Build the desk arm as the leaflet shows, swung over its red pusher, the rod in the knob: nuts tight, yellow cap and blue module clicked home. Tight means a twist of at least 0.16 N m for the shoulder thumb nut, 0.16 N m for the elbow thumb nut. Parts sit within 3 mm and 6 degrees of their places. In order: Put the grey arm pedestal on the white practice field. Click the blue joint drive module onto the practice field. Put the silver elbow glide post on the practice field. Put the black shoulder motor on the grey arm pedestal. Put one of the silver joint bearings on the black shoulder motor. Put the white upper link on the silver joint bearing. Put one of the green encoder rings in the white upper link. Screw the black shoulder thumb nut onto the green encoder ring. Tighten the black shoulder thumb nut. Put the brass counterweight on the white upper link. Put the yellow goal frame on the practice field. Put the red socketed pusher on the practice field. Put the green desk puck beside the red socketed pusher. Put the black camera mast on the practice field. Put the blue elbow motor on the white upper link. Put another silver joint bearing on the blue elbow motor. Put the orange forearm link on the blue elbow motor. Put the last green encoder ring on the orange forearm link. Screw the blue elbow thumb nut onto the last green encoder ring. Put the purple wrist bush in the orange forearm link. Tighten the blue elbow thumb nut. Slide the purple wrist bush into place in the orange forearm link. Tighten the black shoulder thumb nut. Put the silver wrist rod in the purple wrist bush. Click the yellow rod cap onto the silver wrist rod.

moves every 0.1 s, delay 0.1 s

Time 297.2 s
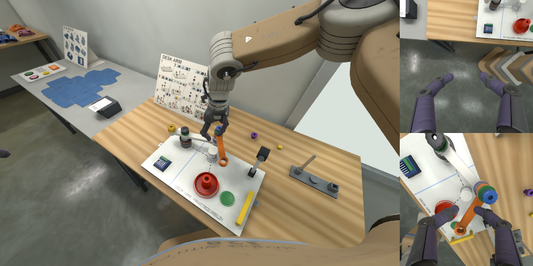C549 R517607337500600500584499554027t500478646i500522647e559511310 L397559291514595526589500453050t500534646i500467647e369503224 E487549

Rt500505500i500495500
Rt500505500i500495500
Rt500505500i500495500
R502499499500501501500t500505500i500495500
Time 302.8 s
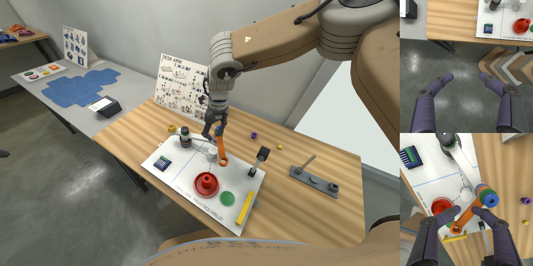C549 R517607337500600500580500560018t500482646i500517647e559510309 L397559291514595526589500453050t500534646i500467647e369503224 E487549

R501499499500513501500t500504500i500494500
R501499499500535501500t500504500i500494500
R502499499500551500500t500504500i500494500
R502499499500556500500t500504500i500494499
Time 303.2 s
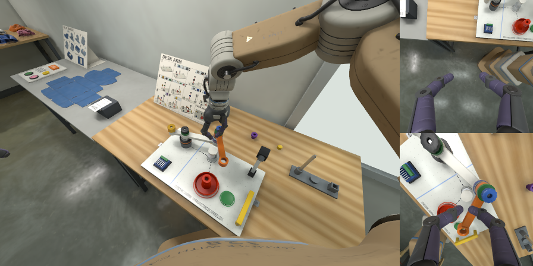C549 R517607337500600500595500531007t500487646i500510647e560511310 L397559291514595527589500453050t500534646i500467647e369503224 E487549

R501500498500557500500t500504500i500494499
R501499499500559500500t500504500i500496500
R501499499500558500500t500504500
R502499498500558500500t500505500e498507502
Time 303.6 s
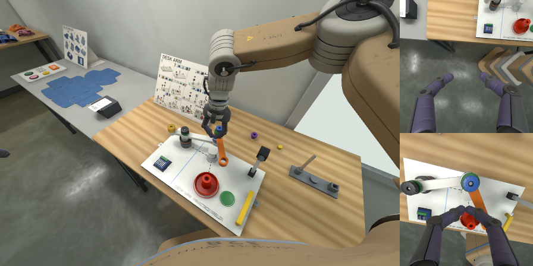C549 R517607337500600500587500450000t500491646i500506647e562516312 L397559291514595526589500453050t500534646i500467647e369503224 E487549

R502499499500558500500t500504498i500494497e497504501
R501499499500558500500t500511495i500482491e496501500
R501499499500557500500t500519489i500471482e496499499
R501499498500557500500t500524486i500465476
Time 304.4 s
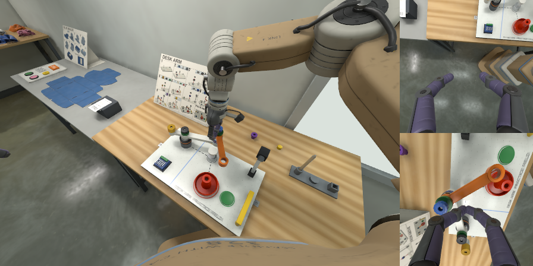C549 R517607337500600500441500419000t500494645i500504646e562518313 L397559291514595527589500453050t500534646i500467647e369503224 E487549

R502499499500558500500e498501500
R502499499500557501500e499500500
R501498499500556501500e499500500
R501499498500557500500e498501500
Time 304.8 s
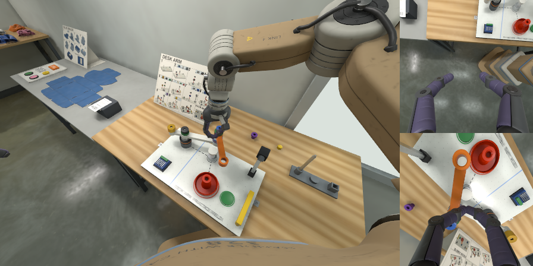C549 R517607337500600500401500490000t500494645i500504646e562518312 L397559291514595526589500453050t500534646i500467647e369503224 E487549

R502499499500558500500e498501500
R502499499500559500500e498501500
R502499499500545500500t500519488i500471480
R501499499500525500500t500504496i500490492
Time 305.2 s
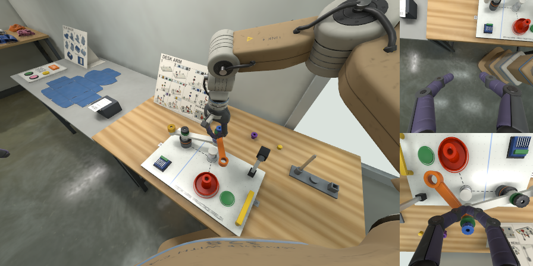C549 R517607337500600500429500570000t500494645i500504646e562519313 L397559291514595526589500453050t500534646i500467647e369503224 E487549

R501499498500495500500t500486500i500514499
R501498499500466501500t500480501i500523501e496491497
R501498499500448501500
R502499499500443500500
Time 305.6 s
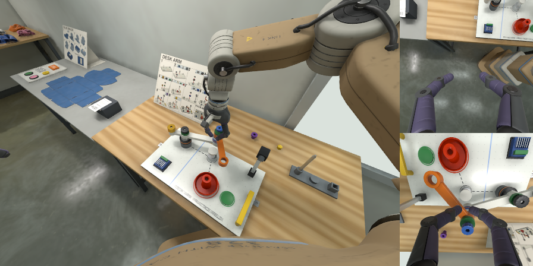C549 R517607337500600500414500550021t500479646i500517646e562517312 L397559291514595526589500453050t500534646i500467647e369503224 E487549

R502499499500442500500
R501499499500442500500i500502500
R501499499500442500500
R501498498500443500500
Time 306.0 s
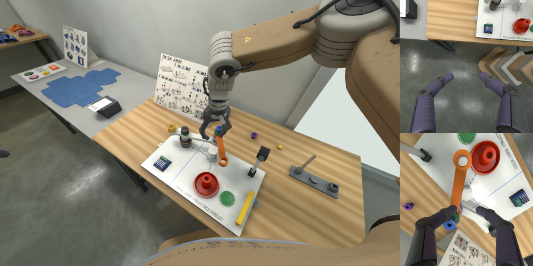C549 R517607337500600500405500468036t500473646i500526647e560513311 L397559291514595526589500453050t500534646i500467647e369503224 E487549

R502498498500442501500e497497499
R502499499500442501500
R502499499500443500500e498501500
R501499499500443500500e498504501
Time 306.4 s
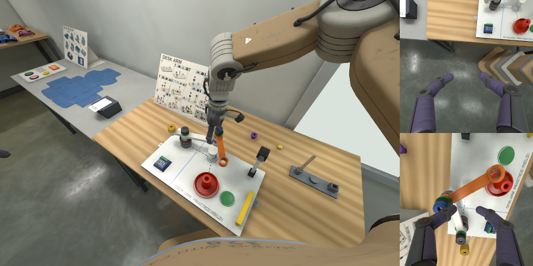C549 R517607337500600500460500408036t500473646i500526647e559511310 L397559291514595526589500453050t500534646i500467647e369503224 E487549

R501499499500442500500e499504501
R501499499500443500500e499502500
R501498499500442500500
R501498499500442500500e498499499
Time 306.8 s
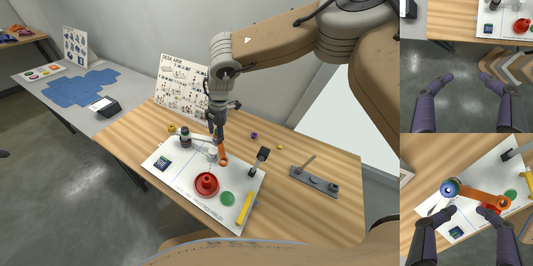C549 R517607337500600500541499409036t500473646i500526647e559511310 L397559291514595526589500454050t500534646i500467647e369503224 E487549

R502499499500442501500e500502501
R502500499500442501500e501504502
R502499499501442500500e499502501
R501499499501442500500e498501500
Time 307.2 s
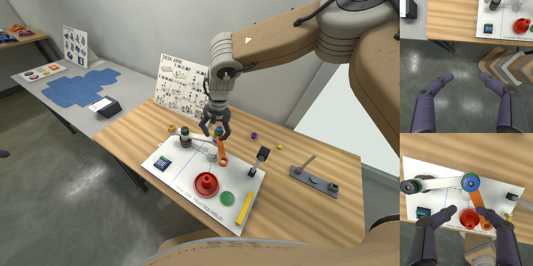C549 R517607337500600500595500470036t500473646i500526647e559511310 L397559291514595526589500453050t500534646i500467647e369503224 E487549

R501498499500441500500t500505500i500495500e498501500
R501498499500441500500
R502499499500455500500t500505500i500495500e498501500
R502499498500478500500t500505500i500495500
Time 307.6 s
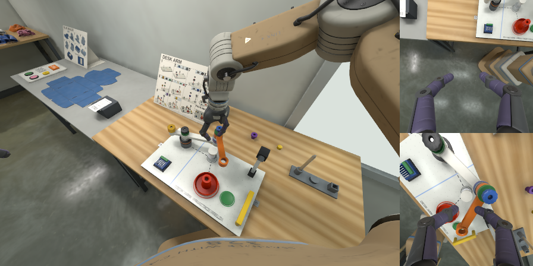C549 R517607337500600500586499550028t500478646i500523647e559511310 L397559291514595527589500453050t500534646i500467647e369503224 E487549

Rt500505500i500495500
Rt500505500i500495500
Rt500505500i500495500
Rt500505500i500495500
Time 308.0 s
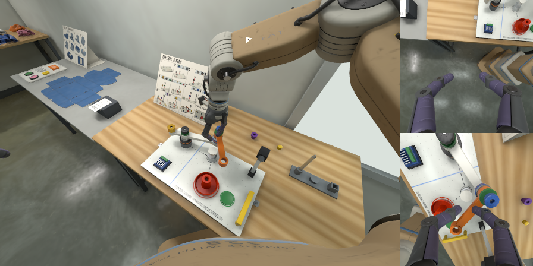C549 R517607337500600500580500560017t500483646i500518647e559511310 L397559291514595526589500453050t500534646i500467647e369503224 E487549

R501499499500509500500t500505500i500495500
R501499499500532500500t500505500i500495500
R501499499500552500500t500505500i500494500
R502499499500561500500t500505500i500494500
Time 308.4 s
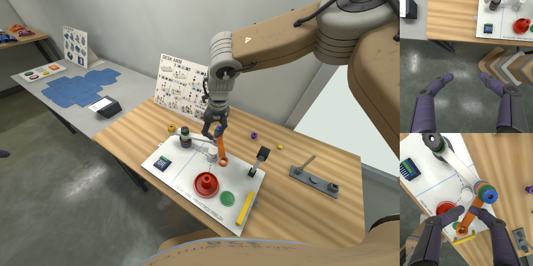C549 R517607337500600500594500534006t500489646i500512647e560512310 L397559291514595527589500453050t500534646i500467647e369503224 E487549

R502499499500562500500t500505500i500494500
R502500499500562500500t500501500i500498499
R501500499501561500500t500508496i500487494e500510503
R501499499500561500500t500517491i500475486e498505501
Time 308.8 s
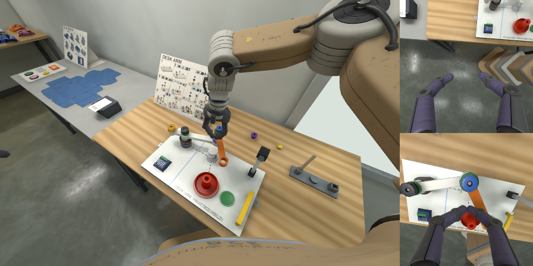C549 R517607337500600500585500448000t500493646i500508647e562517312 L397559291514595526589500453050t500534646i500467647e369503224 E487549

R501499499500561500500t500524486i500466478e497502500
R501499499500561500500i500467478e497502500
R501499499500557500500e497498499
R502499498500546500500
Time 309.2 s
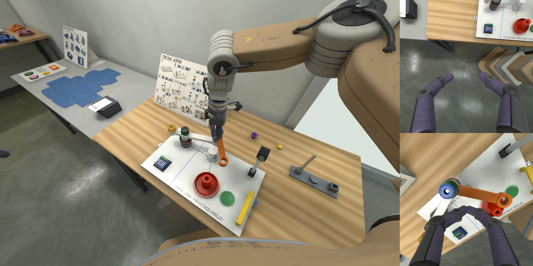C549 R517607337500600500513500401000t500496645i500506646e562519313 L397559291514595527589500453050t500534646i500467647e369503224 E487549

R502498498500535500500
R502499499500531500500e497501500
R501499499500531500500
R501499499500531500500
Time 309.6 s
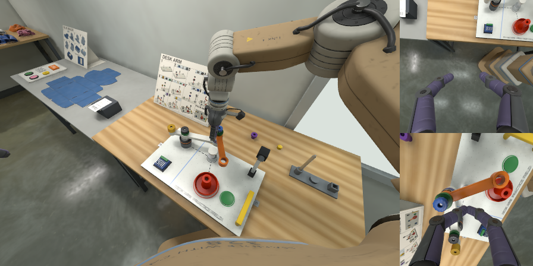C549 R517607337500600500461500408000t500496645i500506646e562519313 L397559291514595526589500453050t500534646i500467647e369503224 E487549

R502499499500531500500e499501500
R502499499500530500500
R501498498500526500500e497499499
R501499499500515500500
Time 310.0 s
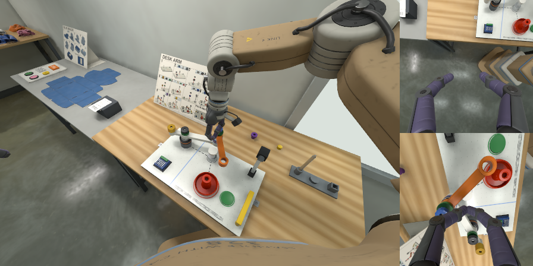C549 R517607337500600500423500437000t500496645i500506646e562519313 L397559291514595526589500453050t500534646i500467647e369503224 E487549

hold
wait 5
Rt500520488i500469480
Rt500505495i500486491
Rt500485500i500511499
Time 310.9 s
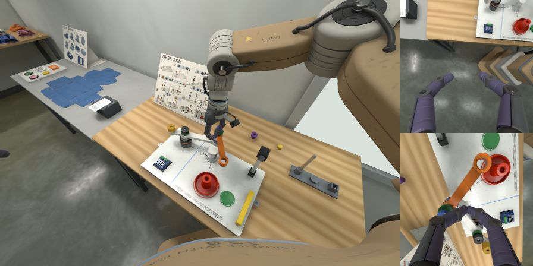C549 R517607337500600500420500439000t500496645i500506646e561518313 L397559291514595526589500453050t500534646i500467647e369503224 E487549

Rt500476501i500524501
Rt500477502
Ri500518502
hold
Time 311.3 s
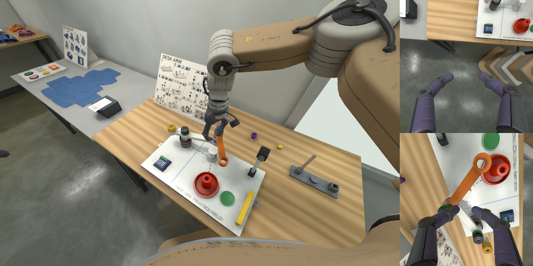C549 R517607337500600500420500439030t500475646i500522646e562518313 L397559291514595526589500453050t500534646i500467647e369503224 E487549

hold
R501495498
R501486498e498490497
R505481501500497500500t500498500i500502500e499483495
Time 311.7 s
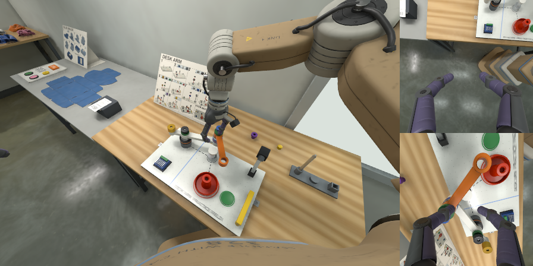C549 R517607337500600500420500439043t500469646i500530647e562518312 L397559291514595526589500453050t500534646i500467647e369503224 E487549

R512485505499490500500e501486496
R519493510498482499500i500502500
R528502515498474498500
R531508517498468497500
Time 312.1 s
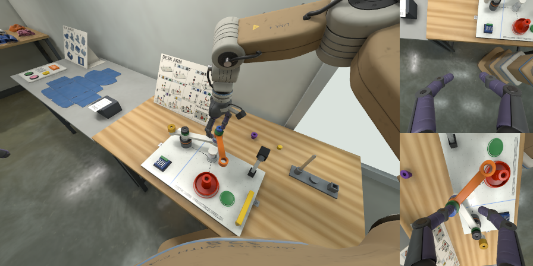C549 R521601340501600498429500429047t500468646i500531647e563513311 L397559291514595527589500453050t500534646i500467647e369503224 E487549

R530511516498466496500
R529511515499465496500e497508503
R526511513500465496500e501511504
R525512512500465496500e503512504
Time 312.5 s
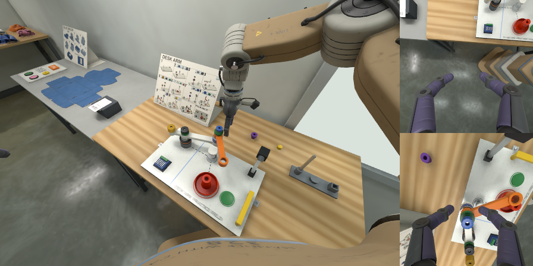C549 R533606347507600497471499404047t500468646i500532647e564514311 L397559291514595526589500453050t500534646i500467647e369503224 E487549

R525513512501464496500e505512504
R525512512501464496500e508512504
R524512512502464496500e511512504
R524512511502465496500e516511503
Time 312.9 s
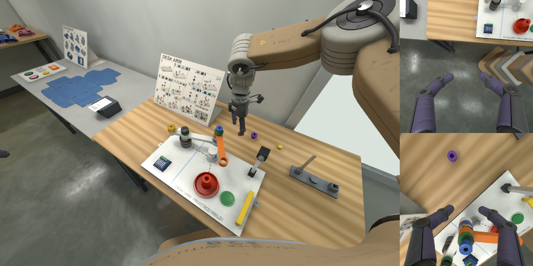C549 R544611352513599502522499402047t500468646i500532647e568518313 L397559291514595526589500453050t500534646i500467647e369503224 E487549

R524513510503465496500e519513503
R525514511503464496500e523514502
R525513512503465497500e527512500
R526514512504465498500e529513499
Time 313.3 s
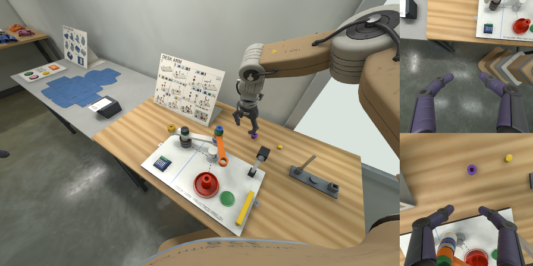C549 R553617358515598513567499426047t500468646i500532647e576523314 L397559291514595526589500453050t500534646i500467647e369503224 E487549

R527515512504465498500e535515496
R528516513504465499500e537520494
R530516515504466499500e536521492
R530516514504469499500e532518491
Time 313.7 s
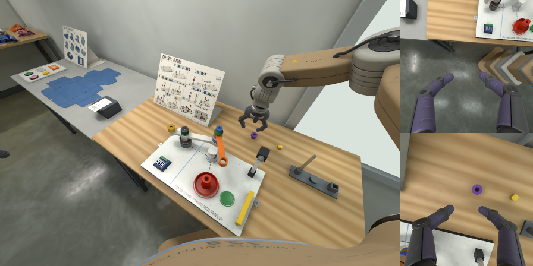C549 R564624364508597523595500469047t500468646i500532647e591529312 L397559291514595527589500453050t500534646i500467647e369503224 E487549

R525514512504476500500
R518509508503484500500
R508503503
hold
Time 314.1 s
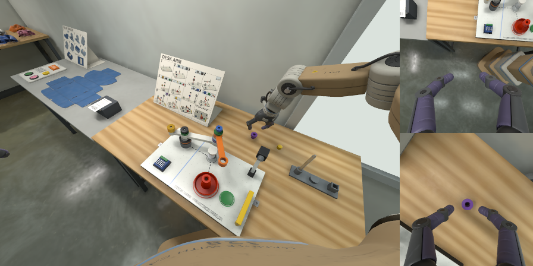C549 R575630369499596529600499505047t500468646i500532647e600535309 L397559291514595526589500453050t500534646i500467647e369503224 E487549

hold
hold
hold
hold
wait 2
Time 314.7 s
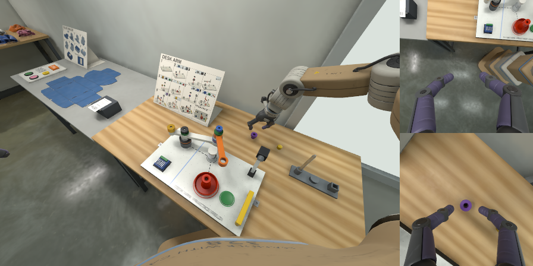C549 R575630369499595530600499505047t500468646i500532647e601535309 L397559291514595526589500453050t500534646i500467647e369503224 E487549

hold
R499499499
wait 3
R500508499
R500518499500500501500
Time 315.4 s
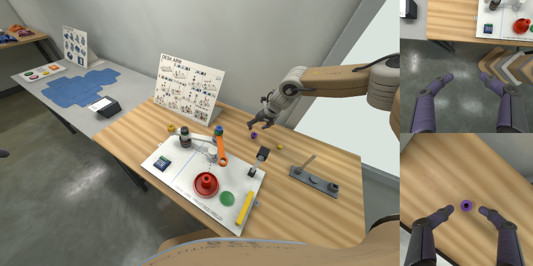C549 R574631369499595530600499505047t500468646i500532647e600536309 L397559291514595526589500453050t500534646i500467647e369503224 E487549

R500524499
R501524499
R501519498
R500513498
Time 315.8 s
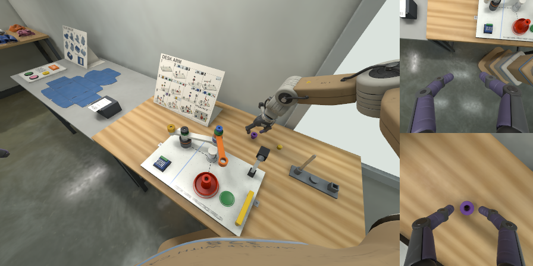C549 R574640369499596529600500505047t500468646i500532647e598541310 L397559291514595526589500453050t500534646i500467647e369503224 E487549

hold
R500501499
hold
Rt500505500i500495500
hold
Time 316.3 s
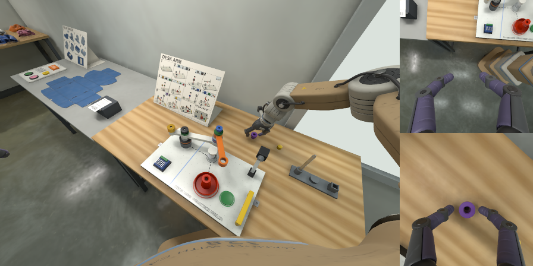C549 R574644369498596530600500505047t500468646i500532647e597543310 L397559291514595527589500453050t500534646i500467647e369503224 E487549

Rt500506500i500495500
Rt500506500i500495500
Rt500506500i500495500
Rt500506500i500495500
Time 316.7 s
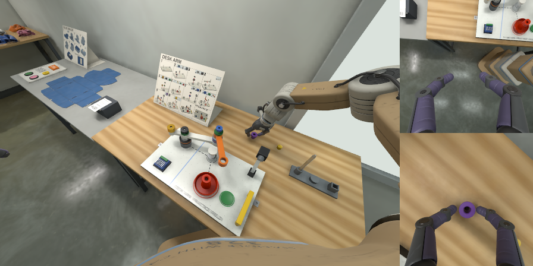C549 R574644369498596530600500505034t500475646i500526647e597543310 L397559291514595526589500453050t500534646i500467647e369503224 E487549

Rt500506500i500495500
Rt500501500i500499500
Rt500506498i500490497
Rt500512495i500481493
Rt500517493i500475490
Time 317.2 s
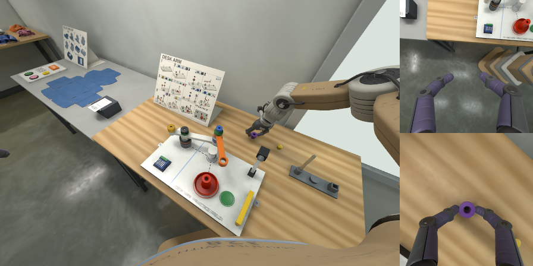C549 R574644369498596530600500505028t500479647i500523647e597543310 L397559291514595526589500453050t500534646i500467647e369503224 E487549

hold
Ri500475490
Rt500516494
hold
R500496499
R500485498
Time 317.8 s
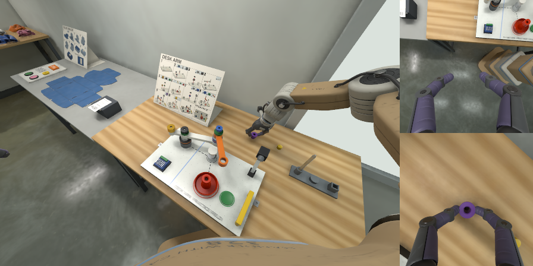C549 R574644369498596530600500505025t500480646i500522646e597543310 L397559291514595526589500453050t500534646i500467647e369503224 E487549

R498472496
R490459488
R481452478
R473452469
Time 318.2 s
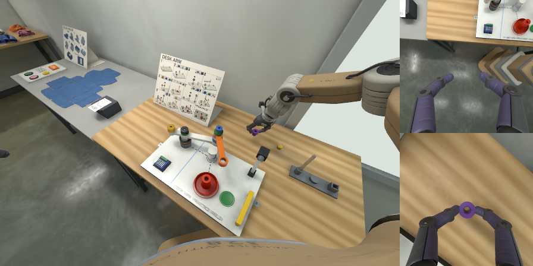C549 R572634367498595530600500505025t500480646i500522646e601537308 L397559291514595526589500453050t500534646i500467647e369503224 E487549

R468456463
R464462459
R462467457
R460471455e476478506
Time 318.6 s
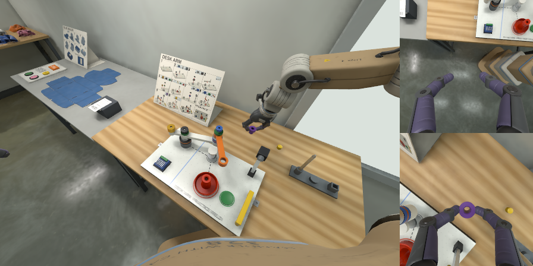C549 R559616353498595531600500505025t500480646i500522646e602526307 L397559291514595526589500453050t500534646i500467647e369503224 E487549

R459474453e470477507
R459477453e461471505
R459481452e454471503
R459486452e447471500
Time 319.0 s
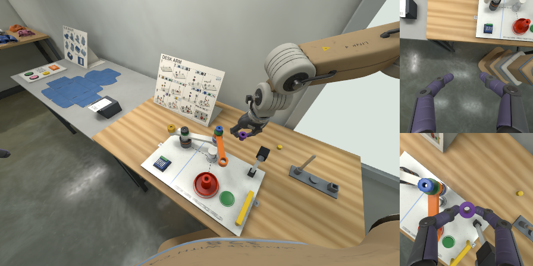C549 R542605335498595531600501505025t500480646i500522646e591516309 L397559291514595526589500453050t500534646i500467647e369503224 E487549

R462492455e447476497
R471500466e457489498
R482507478e472501501
R492506488e486504502
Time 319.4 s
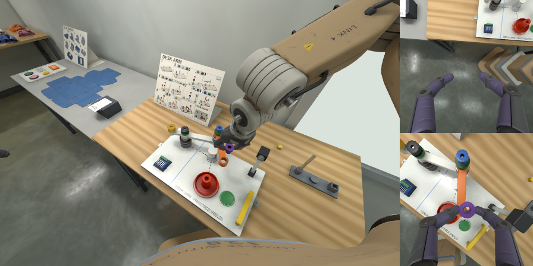C549 R527602318499595530600500505025t500480646i500522646e571506309 L397559292514595526589500454050t500534646i500467647e370503224 E487549

Re496502501
hold
hold
R501499499
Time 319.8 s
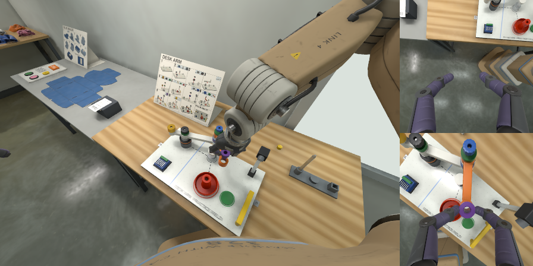C549 R524604315499595530600500505025t500480646i500522646e567507309 L397559292514595526589500453050t500534646i500467647e369503224 E487549

hold
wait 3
R502499499
R503499499
hold
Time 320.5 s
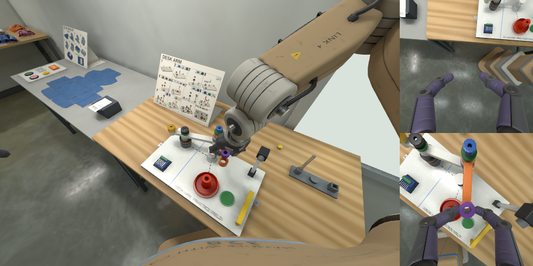C549 R524604315498596530600500505025t500480646i500522646e567507309 L397559292514595526589500453050t500534646i500467647e369503224 E487549

hold
hold
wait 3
R500505499
R500510499
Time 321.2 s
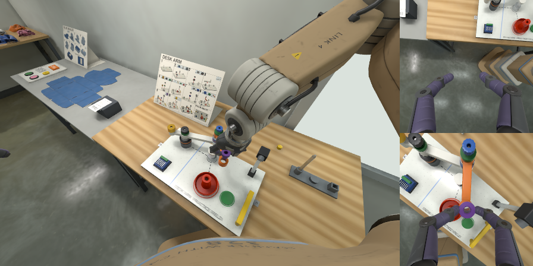C549 R525604315498596530600500505025t500480646i500522646e567507309 L397559292514595526589500453050t500534646i500467647e369503224 E487549

R500511499
R500508500
R501507499
R502508499
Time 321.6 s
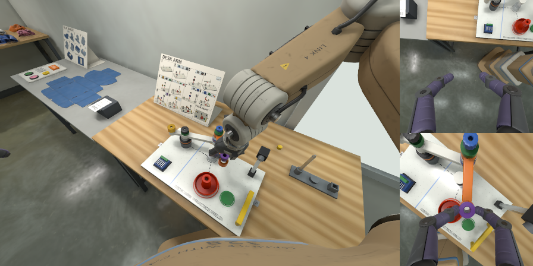C549 R524609316499596529600500505025t500480646i500522646e566511311 L397559292514595526589500453050t500534646i500467647e369503224 E487549

R502508499
R501507499
R497504495
R493502491
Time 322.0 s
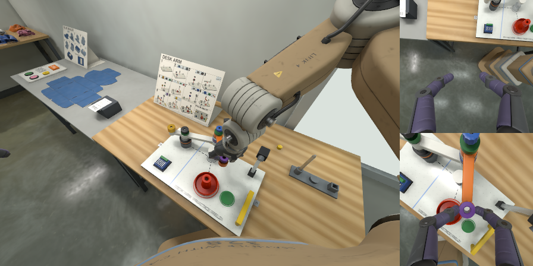C549 R524612315499596529600500505025t500480646i500522646e565514312 L397559292514595526589500453050t500534646i500467647e369503224 E487549

R489500488
R487499487
R486499487
R485499487
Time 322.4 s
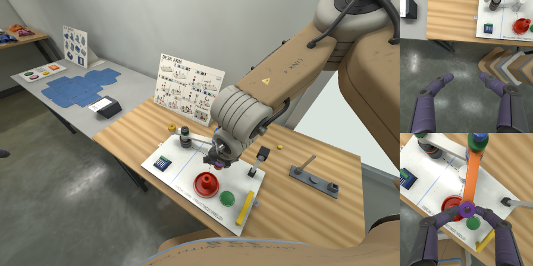C549 R519613311499595530600500505025t500480646i500522646e558514311 L397559292514595526589500454050t500534646i500467647e369503224 E487549

R483499485
R483498484
R484498487t500509497i500487495e481498493
R485499491t500508498i500491498
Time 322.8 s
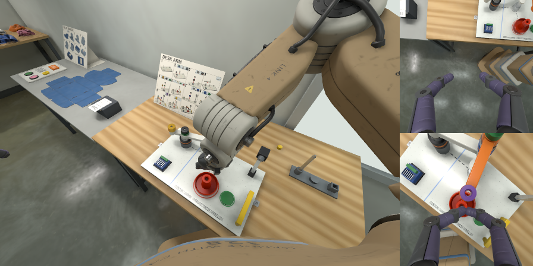C549 R512612306499595530600500505000t500492642i500504640e549515309 L397559291514595527589500453050t500534646i500467647e369503224 E487549

R491499495t500496504i500507506
Rt500497504i500506506
Rt500499503i500503504
Rt500502501i500499502
